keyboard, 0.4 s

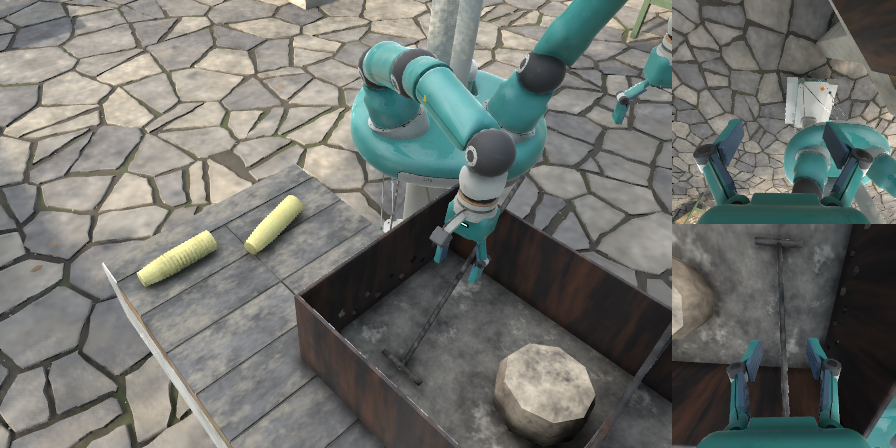R 209 705 611, -7 100 -7, -75 0 67, 58. L 560 543 808, 0 100 0, -100 0 8, 96. Camera 864, -1 70 71, 100 1 0

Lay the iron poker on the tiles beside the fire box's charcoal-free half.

R> a2 f41 s4 x18
